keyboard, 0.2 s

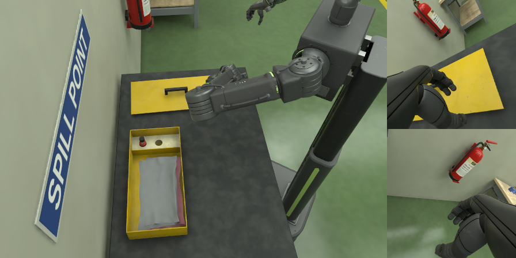R 307 929 1370, 0 100 0, -78 0 63, 45, tips 12 10 105, 18 68 105, 3 68 106, -10 68 102, -23 70 91. L 106 1020 979, 0 100 0, 53 0 -85, 41, tips 13 -13 105, 20 -66 105, 5 -66 106, -8 -34 55, -18 -32 50. Base. Camera 1152, 0 80 60, 100 -1 0

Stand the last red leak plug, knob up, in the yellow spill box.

R> x1 L> d40 w28 e7
